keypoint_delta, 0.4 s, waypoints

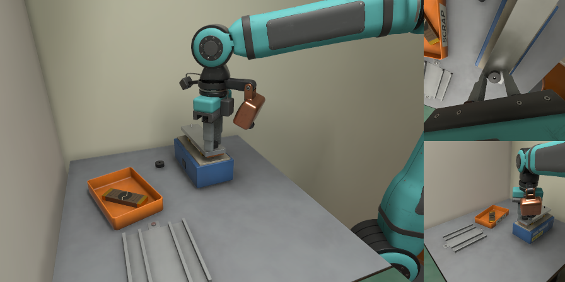R 4 287 619, 0 100 0, 43 0 90, 35. Camera 402, 0 42 91, 100 0 0

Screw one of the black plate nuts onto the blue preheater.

R500500499492500525508500476
